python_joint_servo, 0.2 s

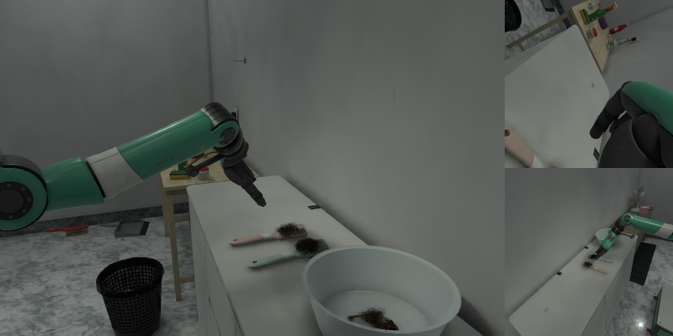R joints -16 21 85 31 -66 -86, 721 279 150, 55 2 -84, 3 100 4, 49, tips 22 11 153, 21 106 154, 9 54 93. Camera 466 -586 477, 27 92 -28, 96 -29 -3
arm.servo_j([-0.276, 0.362, 1.487, 0.537, -1.157, -1.498])
arm.gripper.move(0.049)
arm.move_thumb(0.022, 0.011, 0.153)
arm.move_index(0.021, 0.106, 0.154)
arm.move_middle(0.009, 0.054, 0.093)

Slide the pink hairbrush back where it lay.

arm.servo_j([-0.274, 0.347, 1.515, 0.543, -1.161, -1.496])
arm.move_thumb(0.021, 0.010, 0.153)
arm.move_middle(0.009, 0.055, 0.093)
